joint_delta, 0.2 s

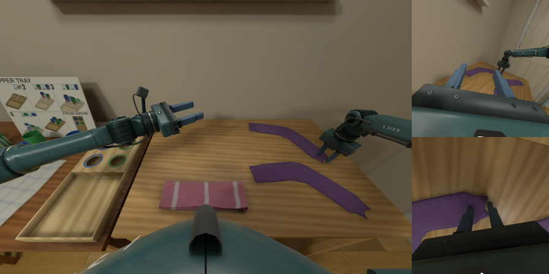R joints 88 61 -113 58 -77 68 -118, 500 -530 113, 1 0 -100, -92 -40 -1, 31. L joints 67 55 -78 118 -165 0 -121, 490 36 360, 48 -88 0, -88 -48 -2, 60. Torso joints 344. Base. Head 0 43. Camera 112 0 596, 73 0 -68, 0 -100 0

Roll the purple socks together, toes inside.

R497498498496501502499497 L502499499500500501500500 B500500500 E500500
